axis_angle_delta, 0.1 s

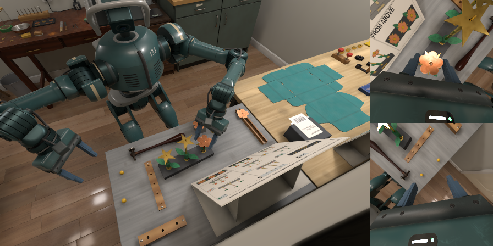R 378 -360 192, 27 23 -94, 65 -76 0, 74. L 502 19 100, 9 -41 -91, -98 -21 0, 57. Base. Camera 749 -252 694, -49 36 -79, 62 78 -2

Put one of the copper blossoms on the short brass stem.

left position: 0.0 0.0 -0.4; rotation: 0.05 -0.99 0.09 0.1; gripper: 4.8
